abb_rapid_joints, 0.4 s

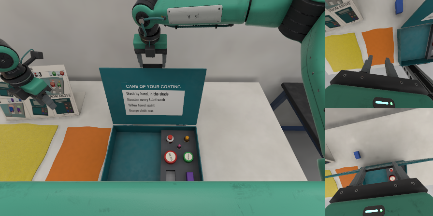R joints 104 10 -104 85 -83 78 -106, 626 40 393, 15 -1 -99, -2 -100 1, 80. L joints 96 79 -99 120 89 -87 20, 462 419 345, 0 0 -100, -35 -94 0, 38. Torso joints 808. Base. Head 0 54. Camera 129 3 789, 58 0 -82, 0 -100 0
T_ROB_R: MoveAbsJ [104.2,10.0,-104.3,84.7,-83.3,77.8,-105.6], vmax, fine, tool0;
T_ROB_R: g_MoveTo 79.6;
T_ROB_L: MoveAbsJ [95.9,79.5,-98.6,119.9,89.2,-87.1,19.7], vmax, fine, tool0;
T_ROB_L: g_MoveTo 37.8;
Set_torso [808.4];
Set_base [0.0,0.0,0.0];
Set_head [-0.1,54.5];

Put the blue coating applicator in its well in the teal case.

T_ROB_R: MoveAbsJ [105.0,11.1,-103.4,88.5,-82.3,78.3,-103.5], vmax, fine, tool0;
T_ROB_R: g_MoveTo 73.7;
T_ROB_L: MoveAbsJ [95.9,79.6,-98.6,120.1,89.2,-87.1,19.8], vmax, fine, tool0;
